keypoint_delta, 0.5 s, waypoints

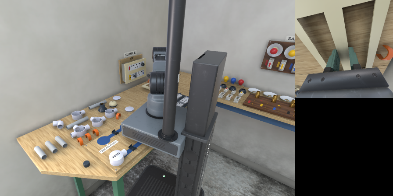R 90 592 1419, 0 100 1, -75 0 66, 28. Base. Camera 626, 0 46 89, 100 0 0

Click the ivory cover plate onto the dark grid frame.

R517441480490500509510500492 B500500500
